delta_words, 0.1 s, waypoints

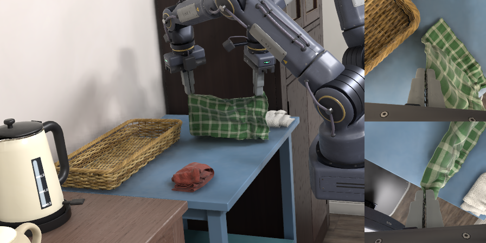R 178 384 1679, -5 97 22, -25 -22 94, 2. L -15 380 1759, 5 98 19, 93 -12 36, 2. Base. Camera 1337, -3 26 96, 100 10 0

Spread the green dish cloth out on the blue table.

R left 25 down 45 near 51 tipaway 1 open 3 L left 26 down 46 near 51 tipleft 1 close 2 B500501500
